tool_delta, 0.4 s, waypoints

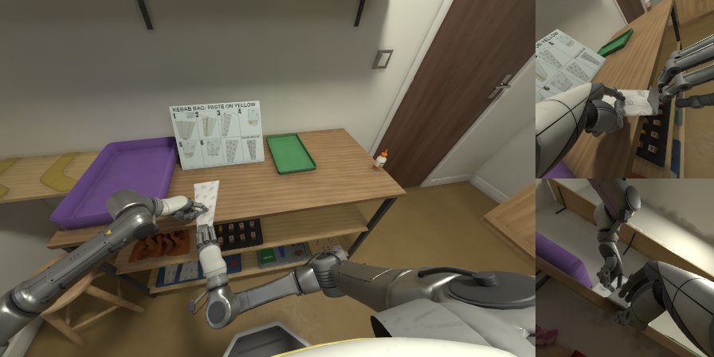R -221 600 313, -32 40 86, -14 -91 38, 26, tips 15 29 134, 25 72 136, 6 71 135, -11 72 132. L -300 597 381, 3 100 4, -61 5 -79, 0, tips 27 -84 102, 30 -120 130, 5 -43 69, -10 -41 64. Base. Head -14 44. Camera 603, 0 70 72, 100 0 0

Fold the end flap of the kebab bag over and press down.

R500500501500500500499t500500500i501500500m500500500 L504505502499501500500t500500501i501505502m500500499r500500500 B500500500
